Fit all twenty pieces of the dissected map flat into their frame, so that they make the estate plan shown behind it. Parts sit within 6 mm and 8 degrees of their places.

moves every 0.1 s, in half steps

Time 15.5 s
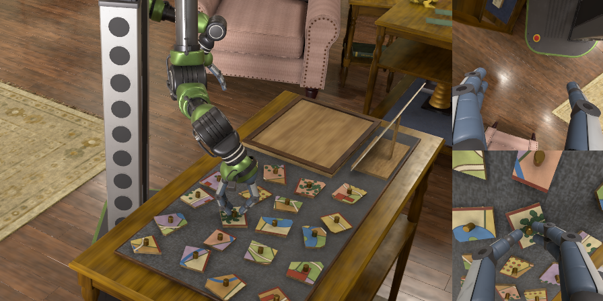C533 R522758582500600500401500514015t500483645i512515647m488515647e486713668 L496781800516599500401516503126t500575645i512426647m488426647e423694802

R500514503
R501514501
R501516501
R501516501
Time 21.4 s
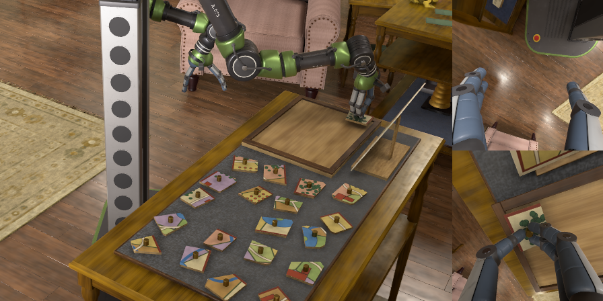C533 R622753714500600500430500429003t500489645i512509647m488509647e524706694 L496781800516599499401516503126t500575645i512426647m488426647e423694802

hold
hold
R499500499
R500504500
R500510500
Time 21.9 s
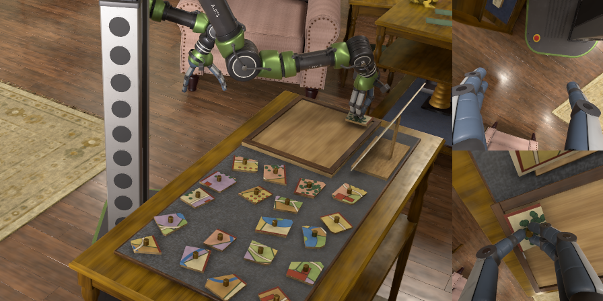C533 R622753714500600500430500429003t500489645i512509647m488509647e524706694 L496781800516599499401516503126t500575645i512426647m488426647e423694802

R500514500
R503514500
R506512500
R504510501
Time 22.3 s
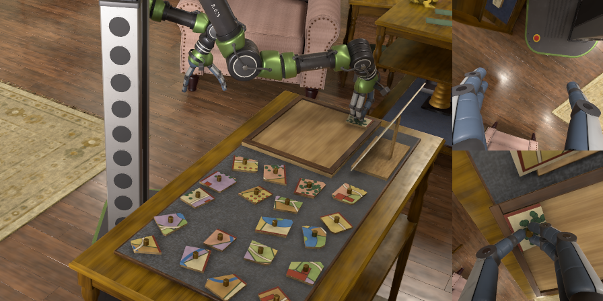C533 R622756714500600500430500429003t500489645i512509647m488509647e524705694 L496781800516599499401516503126t500575645i512426647m488426647e423694802

R501508501
Rt500501500i500499500m500499500
R500502500t500499500i500501500m500501500
Rt500497500i500502500m500502500
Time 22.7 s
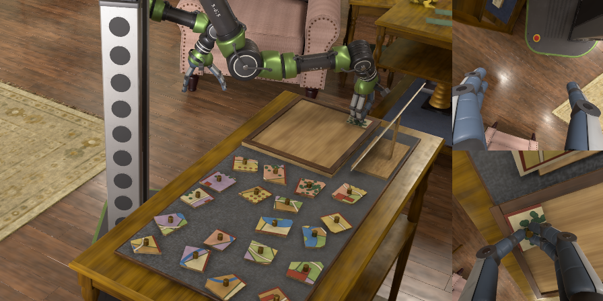C533 R623757714500600500430500429005t500488646i512510647m488509647e524705694 L496781800516599499401516503126t500575645i512426647m488426647e423694802

Rt500496500i500504500m500504500
Rt500495500i500505500m500505500
Ri500505500m500507500
Ri500503500m500505500
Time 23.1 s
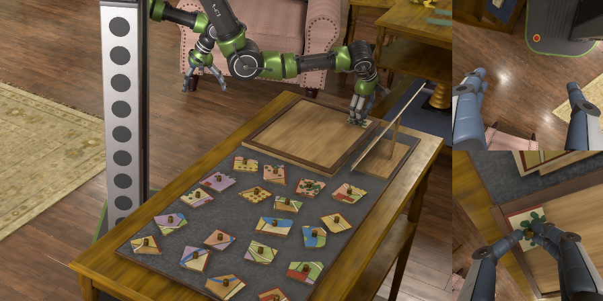C533 R623757714500600500430500429014t500484645i512515647m488515647e525705694 L496781800516599499401516503126t500575645i512426647m488426647e423694802

R497496500m500502500
R497482500t500499500
R496466499500502500500
R486452489500504500500
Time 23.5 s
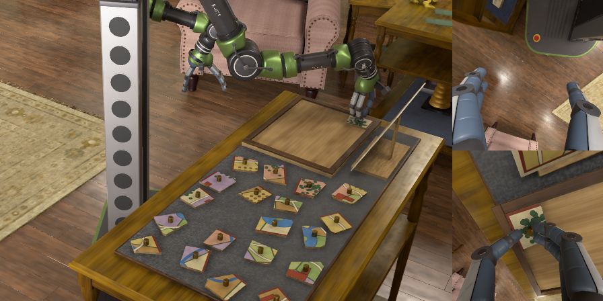C533 R623754714500600500430500429016t500483645i512516647m488516647e525705694 L496781800516599499401516503126t500575645i512426647m488426647e423694802

R472450477500508500500t500501500
R444460451500514500500
R417472427500520500500
R394484405500526500500
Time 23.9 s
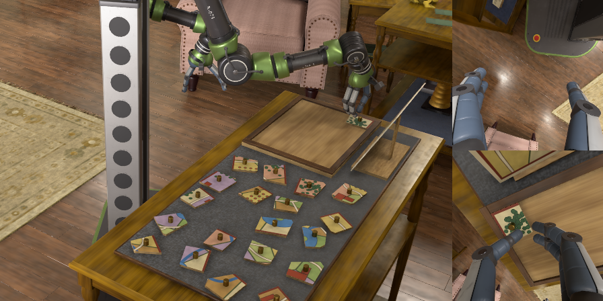C533 R614748706500600500424500435016t500483645i512516647m488516647e518708692 L496781800516599499401516503126t500575645i512426647m488426647e423694802

R378492393500528500500
R370498387500530500500
R367502384500532500500
R367502384499532501500
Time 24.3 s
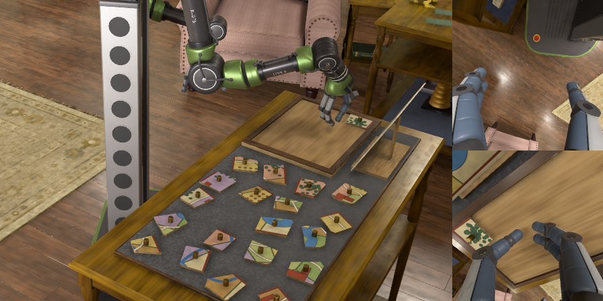C533 R594748688501600501414501448015t500484645i512516647m488516647e498714688 L496781800516599499401516503126t500575645i512426647m488426647e423694802

R367502384499532501500
R367502384499532501500
R367502384499532501500
R367502384499532501500
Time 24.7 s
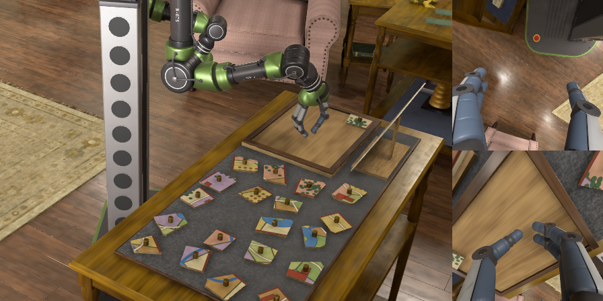C533 R573748669501600500407501464015t500484645i512516647m488516647e480716690 L496781800516599499401516503126t500575645i512426647m488426647e423694802

R367502384499532501500
R368502383499532501500
R368502383499532501500
R368502383499532501500
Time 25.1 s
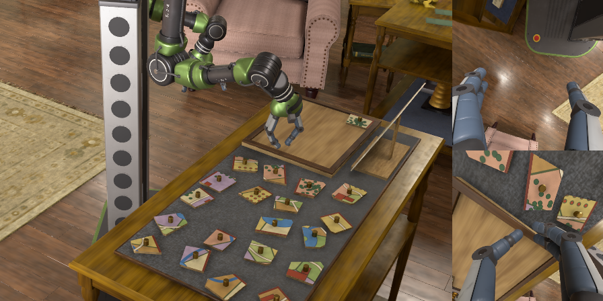C533 R552748650501600500402501481015t500484645i512516647m488516647e470715698 L496781800516599499401516503126t500575645i512426647m488426647e423694802

R368504383499534501500
R368504383499532501500
R368504380499532501500
R367504381499532501500
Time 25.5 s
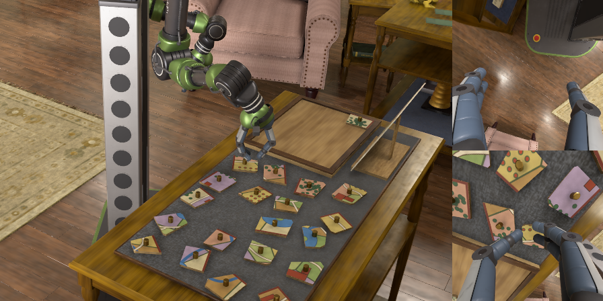C533 R532748631501600500400501499015t500484645i512516647m488516647e472715704 L496781800516599499401516503126t500575645i512426647m488426647e423694802

R367504381499532501500
R367506381500532503500
R371510383500532503500
R378516390499530504500
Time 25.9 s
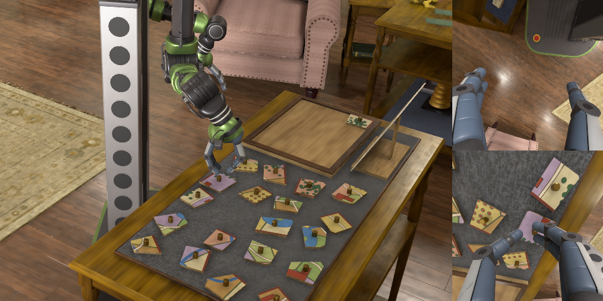C533 R511749613501600501401501517015t500484645i512516647m488516647e479716699 L496781800516599499401516503126t500575645i512426647m488426647e423694802

R394522403497526503500
R419524428499520501500
R448522453499512501500
R473514476
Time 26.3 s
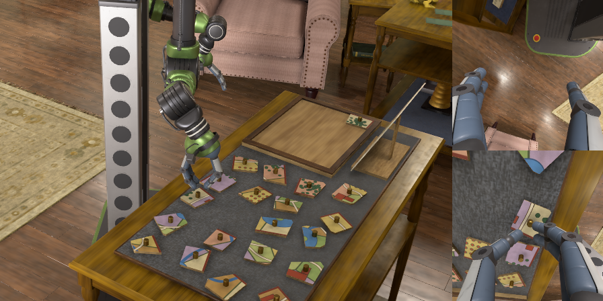C533 R499753602501600500404501527015t500484645i512516647m488516647e481716691 L495781800516599500401516503126t500575645i512426647m488426647e423694802

hold
hold
hold
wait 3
R503500503
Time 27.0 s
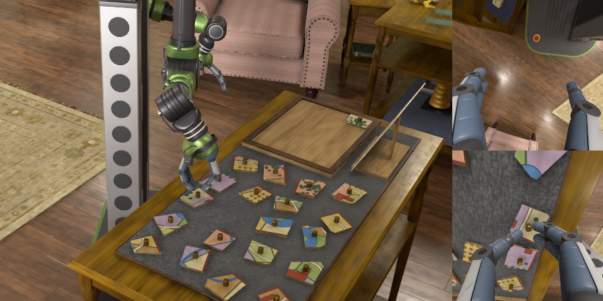C533 R498754601500600500404500528015t500484645i512516647m488516647e481716690 L496781800516599500401516503126t500575645i512426647m488426647e423694802

hold
hold
hold
hold
R500514500
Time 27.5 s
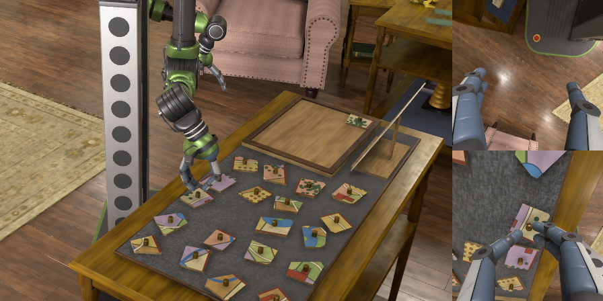C533 R498754601500600500404500528015t500484645i512516647m488516647e481716690 L496781800516599500401516503126t500575645i512426647m488426647e423694802

R500528500t500504500i500495500m500495500
R500534500t500505500i500494500
R500528500t500505500i500494500m500494500
R501518501t500505500i500494500m500494500
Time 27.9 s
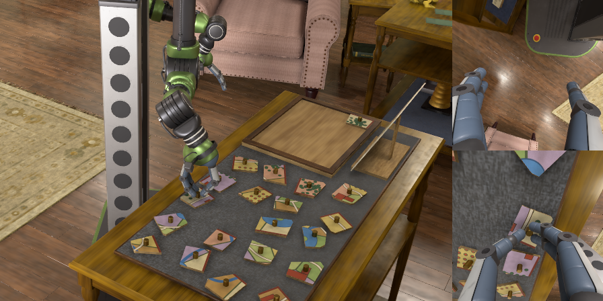C533 R498759601500600500404500528005t500488645i512510647m488511647e481716691 L496781800516599500401516503126t500575645i512426647m488426647e423694802

Rt500505500i500494500m500494500
Rt500501499i500498499m500498499
Rt500502499
hold
R500496500t500502499
R499478501m500498499
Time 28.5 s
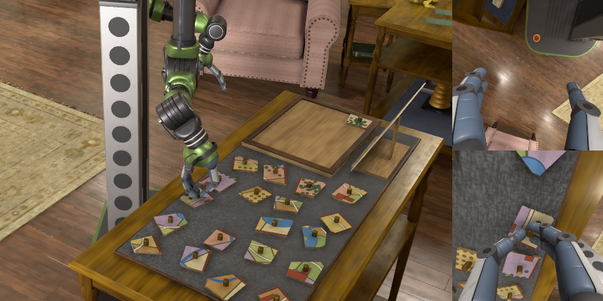C533 R498759601500600500404500528003t500489645i512509647m488510647e481716691 L496781800516599500401516503126t500575645i512426647m488426647e423694802

R501458501
R507440504497494500500
R517436509496484499500
R535442519490466498500
